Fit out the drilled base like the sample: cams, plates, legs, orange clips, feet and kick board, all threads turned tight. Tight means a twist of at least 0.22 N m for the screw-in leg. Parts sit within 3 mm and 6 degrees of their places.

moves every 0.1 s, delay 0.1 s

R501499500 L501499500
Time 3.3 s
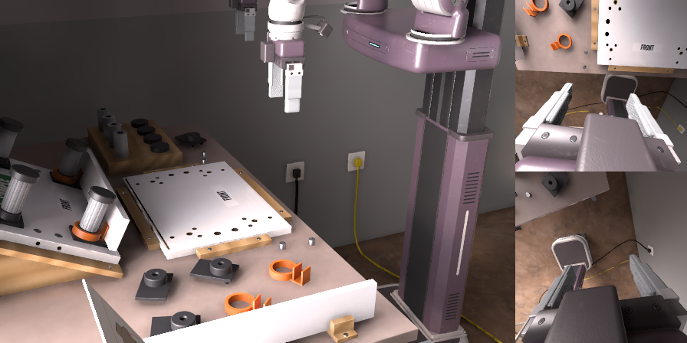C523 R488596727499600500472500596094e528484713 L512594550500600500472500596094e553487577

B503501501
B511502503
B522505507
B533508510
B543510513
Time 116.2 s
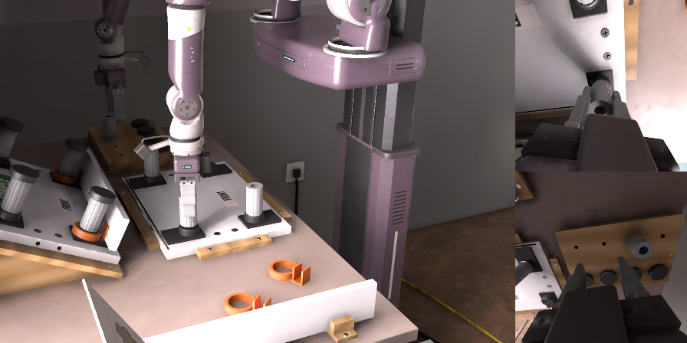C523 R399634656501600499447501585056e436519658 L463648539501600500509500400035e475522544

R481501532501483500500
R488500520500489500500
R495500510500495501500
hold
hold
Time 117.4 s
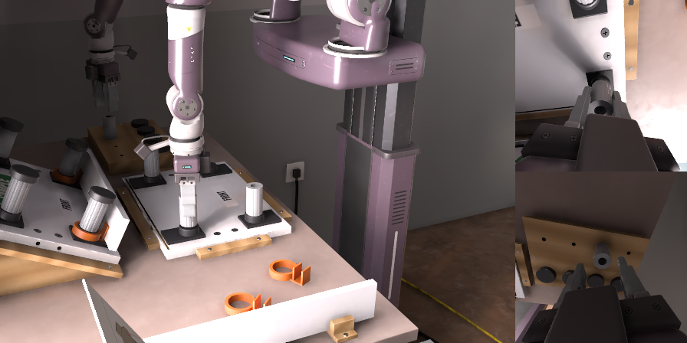C523 R392635668500600500430500571056e435522664 L463648539501600500509500400035e475522544

R501508501 L500502500499523500500
R501519502 L500502500499546500500
R502527502 L500502500499557500500
R502529502 L498502499499558499500
R502524501 L498502500499558499500
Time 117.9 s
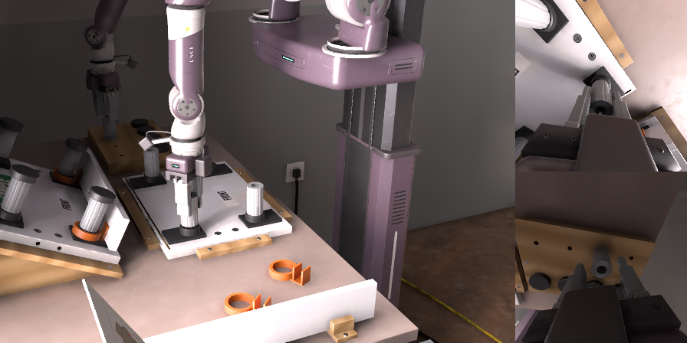C523 R392645669500600500430500571056e433531665 L464648539500600499441499419035e475522544

R502516501 L499502500500558499500
R501507500 L499502500500558499500
R501502500500500500460 L500502500501559499500
R500499499500500500460 L500502501501559499500
R501499499500500500460 L501502501501554499500
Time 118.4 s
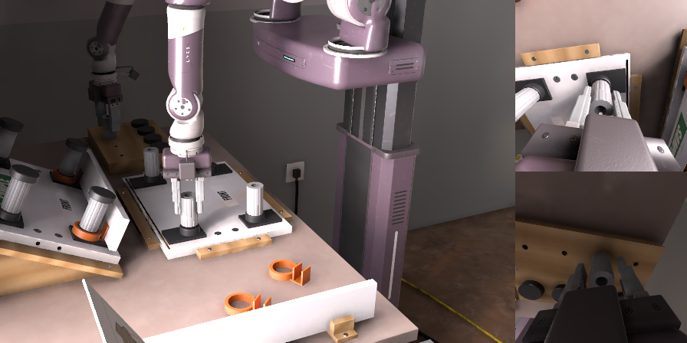C523 R392650669500600500430500571035e432536665 L463648538500600498401500510035e475523544

R501499500500500500490 L501502501501535499500
R501499500500500500490
R500499500500500500490
hold
hold
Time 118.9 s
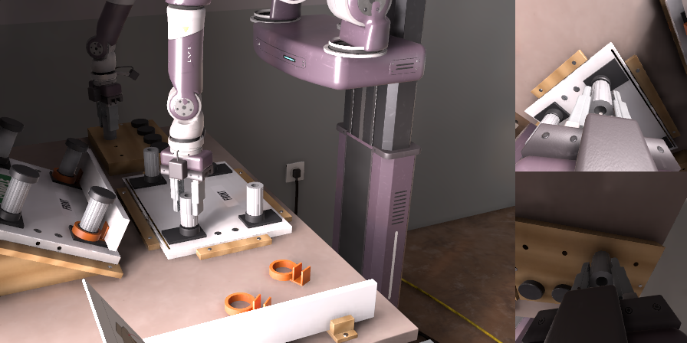C523 R392650669500600500430500571035e432536665 L463648538500600498408501540035e475523544

hold
R501489500 L501502501500524499500
R501478500500498500500 L501502501500547499500
R501464499500488500500 L502502500500557499500
R504458497500477500500 L502502500500558498500
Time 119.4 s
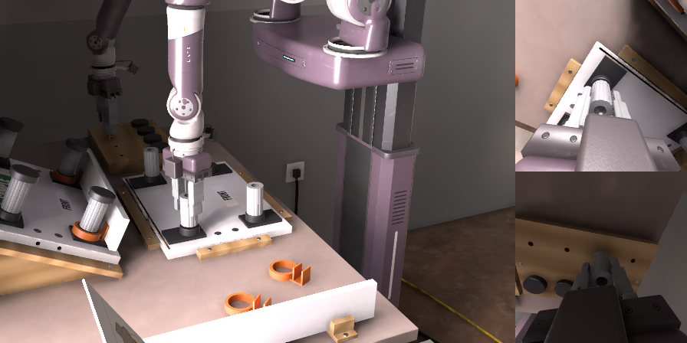C523 R392642669500600500425500566035e433528665 L463648539499600498440501580035e475523544

R516465490500466500500 L502502500500558498500
R532479480500458500500 L502502500500558498500
R542491473500455499500 L502502499500558497500
R547497471500456499500 L502502499500558497500
R548501470500456499500 L502502498499558497500
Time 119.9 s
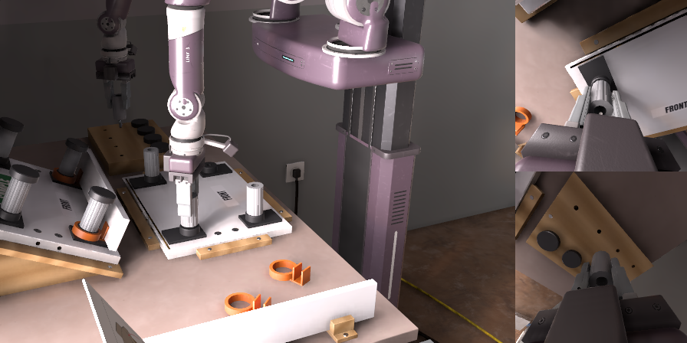C523 R407632659500600500400500501035e439513658 L463648539498600499538502592035e475522544

R548501470499457500500 L502502498499558497500
R548500470499457500500 L502502498499558496500
R549500470499456500500 L501502498499559496500
R548501470500456499500 L501502497499559497500
R547501470500457499500 L501502497499558497500
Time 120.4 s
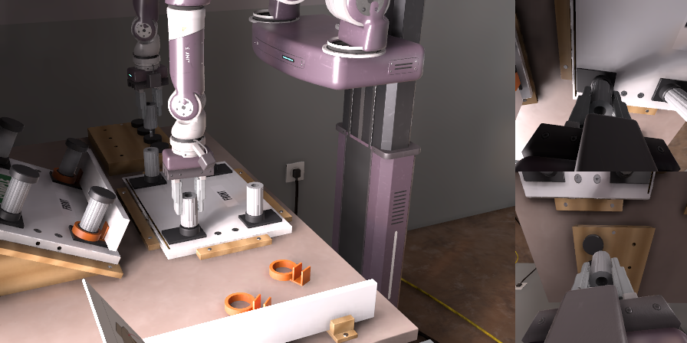C523 R431634644500600500429500430035e445508646 L463649539498600499599502513035e475522544

R547501470500457499500e526501472 L501502497499557497500
R548502470500457500500 L500502497499558497500
R549502470499457500500 L500501497499558497500
R549503471499457500500 L500501497499550497510
R546503473500459500500 L500501498499512497509
